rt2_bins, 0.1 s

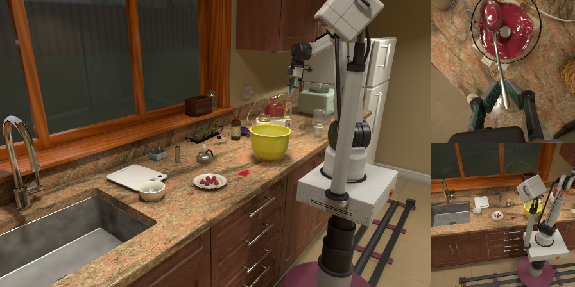R 520 -407 1159, 5 11 -99, 89 -46 0, 11. Base. Camera -368 1321 1520, 61 -71 -34, -76 -65 0

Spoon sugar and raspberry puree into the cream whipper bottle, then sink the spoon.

0 128 128 122 140 122 128 242 128 128 128
